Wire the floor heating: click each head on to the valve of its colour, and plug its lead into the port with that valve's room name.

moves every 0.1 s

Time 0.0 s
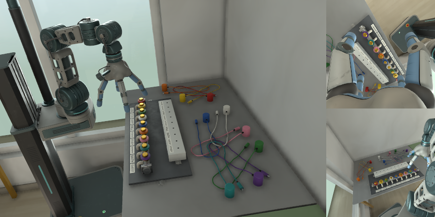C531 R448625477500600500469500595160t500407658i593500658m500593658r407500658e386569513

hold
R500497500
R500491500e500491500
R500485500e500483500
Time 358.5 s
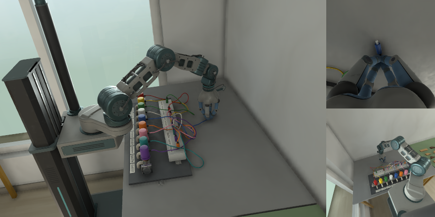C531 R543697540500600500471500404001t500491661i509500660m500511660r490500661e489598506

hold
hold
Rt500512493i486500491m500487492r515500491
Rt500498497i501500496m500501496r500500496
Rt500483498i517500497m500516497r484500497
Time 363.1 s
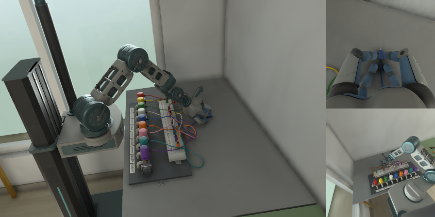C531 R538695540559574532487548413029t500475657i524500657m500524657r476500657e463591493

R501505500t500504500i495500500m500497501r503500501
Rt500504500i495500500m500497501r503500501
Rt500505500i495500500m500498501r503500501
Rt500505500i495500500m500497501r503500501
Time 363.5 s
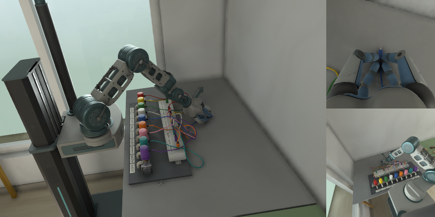C531 R538696540559574532487548413019t500480657i519500657m500518656r483500657e463591493

R500502500t500505500i495500500m500497501r503500501
Rt500505500i495500500m500497501r503500501
Rt500505500i495500500m500497501r504500501
Rt500505500i495500500m500496500r504500500
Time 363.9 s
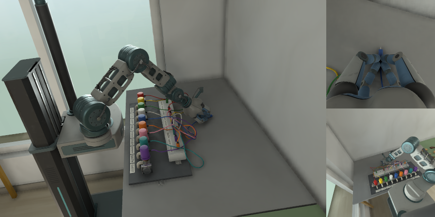C531 R538696540559574532487548413008t500486657i513500658m500514657r486500658e463591493

Rt500505500i495500500m500495500r505500500
Rt500505500i494500500m500494500r506500500
R501500500t500506499i493500499m500494499r507500499
R500498500t500507499i492500499m500492499r503500499
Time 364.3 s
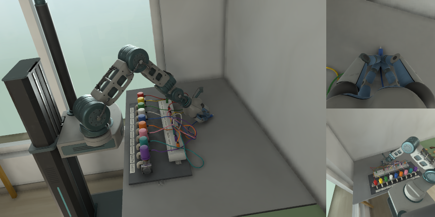C531 R538696540559574532487548413004t500489659i511500660m500512659r488500660e463591493

R500493501t500508498i491500498m500491498
R499486501t500509498m500492498
R497478501t500508496i488500494m500489494r512500495
R495473501t500511494i484500492m500485492r516500493
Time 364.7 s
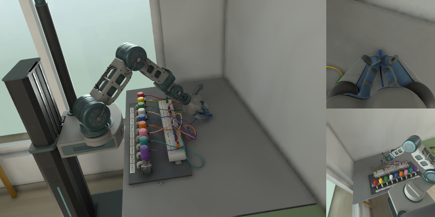C531 R538691540559574532487548413002t500490661i510500661m500511661r487500660e461588492

R494471501t500511494r516500493
R494472501i484500492
R495478501
R497486501
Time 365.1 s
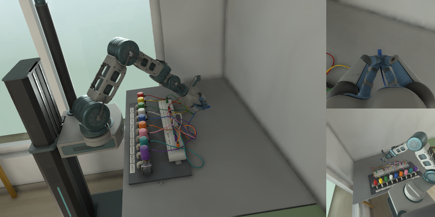C531 R535679540559574532487548413001t500491660i510500661m500511660r488500660e455581489

R499494500
R500498500
hold
hold
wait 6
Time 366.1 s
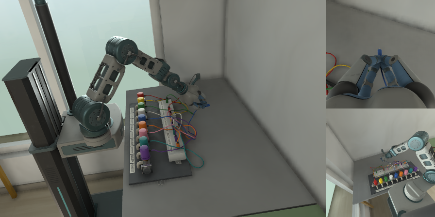C531 R535678540559574532487548413001t500491660i510500661m500511660r488500660e454580488

hold
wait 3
R500495500
R499488501499499499500
R495478502496496498500
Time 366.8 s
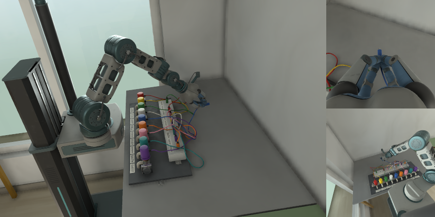C531 R534674540559574532489547412001t500491660i510500661m500511660r488500660e453579488

R490471504492492497500
R484468507487487495500
R480469509483482493500
R478475510479478492500
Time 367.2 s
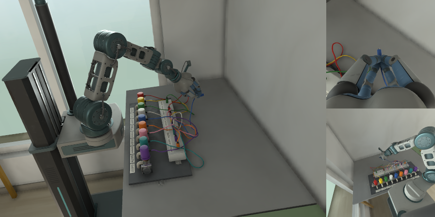C531 R527661543559575529512528405001t500491660i510500661m500511660r488500660e445572485

R477483509475475491500
R477492510473472491500
R477497510472471490500
R478500510471470490500
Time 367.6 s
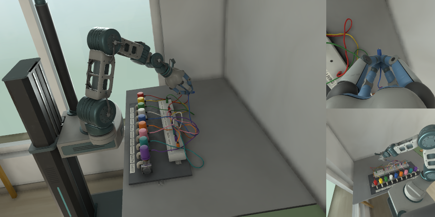C531 R517658547560576524551487415001t500491660i510500661m500511660r488500660e440569486

R477500510470469491500e500494507
R477500510470469492500e502494508
R478500510470469493500e503494509
R477500509470469493500e503496510
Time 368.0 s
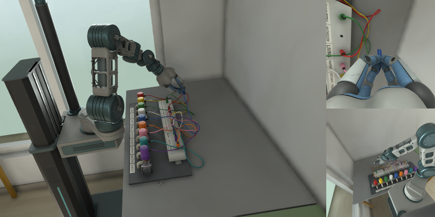C531 R507658550560578518577450460001t500491660i510500661m500511660r488500660e440566489

R477500509470469493500e504496511
R477500510470469494500e504497512
R478500510470469495500
R478500510470469496500
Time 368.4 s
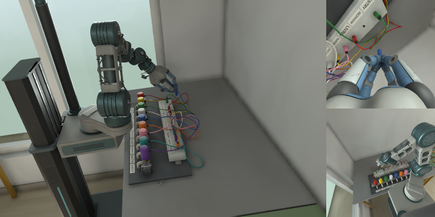C531 R498658554561578512575438522001t500491660i510500661m500511660r488500660e441565493

R477501510471469496500
R477503509473471497500e504498518
R479507508476475497500e503499520
R484514508482482498500
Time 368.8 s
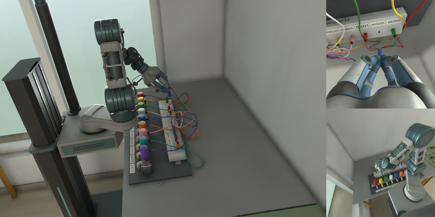C531 R489660557561579508553452569001t500491660i510500661m500511660r488500660e442565500

R488519505489489499500
R493518502495495500500
R497514501
R499508500
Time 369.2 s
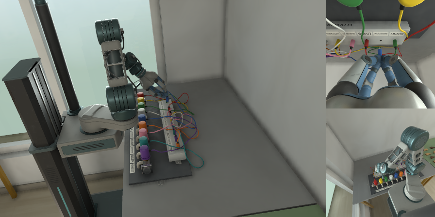C531 R486667558561579506548456576001t500491660i510500661m500511660r488500660e441566507

hold
hold
hold
hold
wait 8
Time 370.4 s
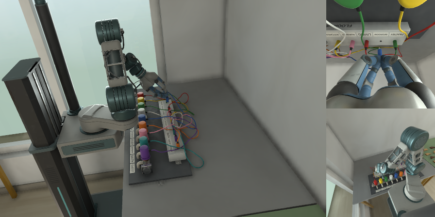C531 R486667558561579506548456576001t500491660i510500661m500511660r488500660e441566507

hold
hold
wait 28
R500502501500500501500
R500505502499500502500
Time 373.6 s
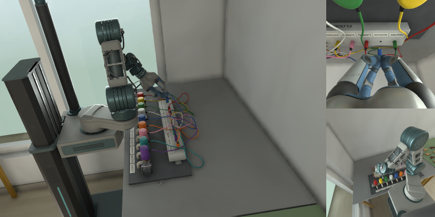C531 R486668558561579506549457576001t500491660i510500661m500511660r488500660e441567507

R500509502499500504500
R500512502500500505500
R501511502500500504500
R502508502500500503500
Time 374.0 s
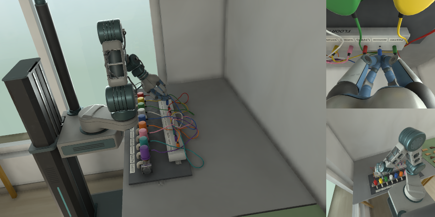C531 R486673559556583505551460576001t500491660i510500661m500511660r488500660e442567510

R504505501
R505504500
R505504500
R505504500r515500493
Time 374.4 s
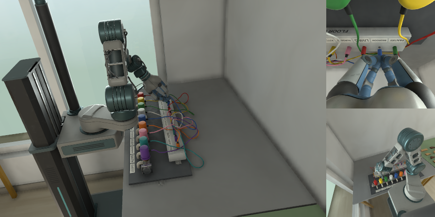C531 R488675560555583506552461576001t500491660i510500661m500511660r488500660e443568511

R504503500
R503502499500500501500
R502501499499500506500
R501499499499500511500
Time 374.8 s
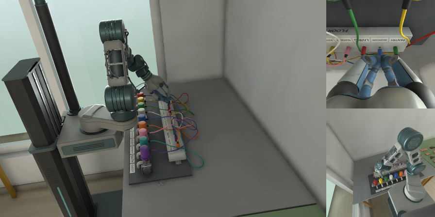C531 R489675559551586505554464577001t500491660i510500661m500511660r489500660e444568511

R500498500499500516500
R500498499498500518500
R500498500498500519500
R500498499499500519500
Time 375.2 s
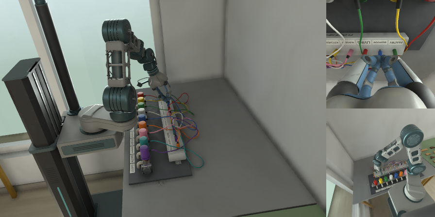C531 R488674559528596502561481577001t500491660i510500661m500511660r489500660e449567506

R501499499499500518500
R501500499499500515500
R500501500499500509500
hold
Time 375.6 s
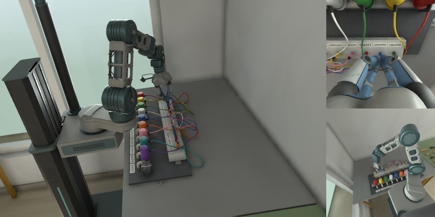C531 R488673559511599501563492577001t500491660i510500661m500511660r489500660e454568506

hold
hold
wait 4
R500504500
R501507500
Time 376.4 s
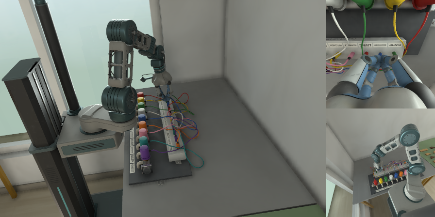C531 R488674559511599501563492577001t500491660i510500661m500511660r489500660e454568506

R501511500
R499514499500499501500
R498515499m500486493
R498515498
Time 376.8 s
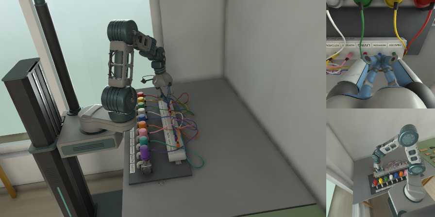C531 R489676559511599502563492578001t500491660i510500661m500510660r489500660e455568507

R499514499
R500512499499500501500
hold
hold
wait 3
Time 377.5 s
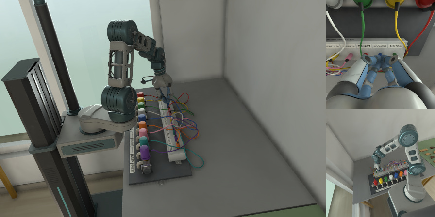C531 R489676559512599502563491577001t500491660i510500661m500510660r490500660e455568507

R500510499
R500507499t500503497i493500495m500495496r506500496
R500505499t500483500i514500498m500515499r486500499
R500502500t500468498i531500497m500531498r469500498
R500497500t500469499i531500498m500534499r466500499
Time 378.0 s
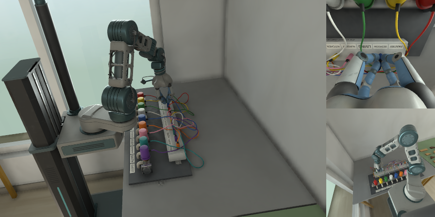C531 R488677559511599501563493578027t500476660i521500659m500521658r480500658e455568507

R500491500t500480498i523500498m500525499r469500498
R499482500m500511499r478500497
R499474500500500501500i505500499r485500497
R495465500500500502500
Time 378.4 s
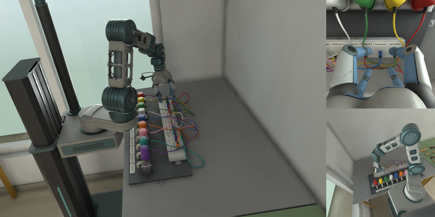C531 R488669559510599501563493578070t500456658i543500658m500545657r448500656e454567504

R491460500500500504500r504500501
R487459499499500506500r509500502
R486462499499500506500r510500502
R489472499499500505500
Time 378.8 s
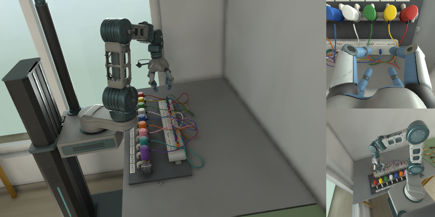C531 R483653558504600501563497578070t500456658i544500657m500545657r453500657e451564497

R492482499499500504500
R496492500
hold
hold
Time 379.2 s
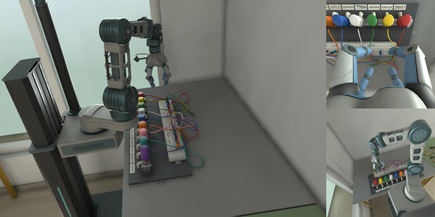C531 R481648558500600500563500578070t500456658i544500657m500545657r456500657e450564496

hold
hold
hold
hold
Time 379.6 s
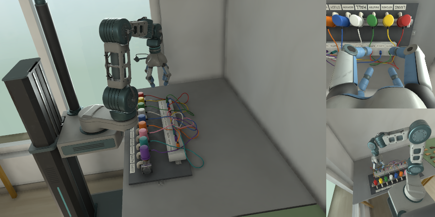C531 R481648558500600500563500578070t500456658i544500657m500545657r456500657e450564496

hold
hold
hold
hold
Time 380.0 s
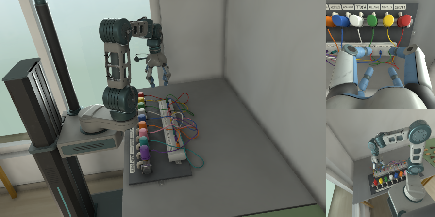C531 R481648558500600500563500578070t500456658i544500657m500545657r456500657e450564496

done
